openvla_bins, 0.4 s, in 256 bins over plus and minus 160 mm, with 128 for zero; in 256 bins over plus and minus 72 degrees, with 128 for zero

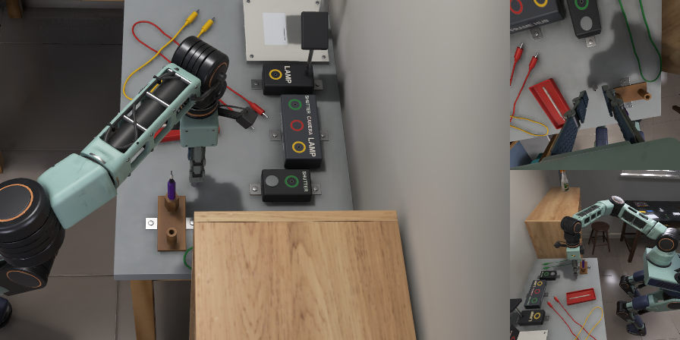R -105 -13 1508, -8 52 85, 9 86 -51, 35. Camera 1356, 8 -52 -85

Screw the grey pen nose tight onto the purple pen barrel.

126 139 145 128 128 128 50
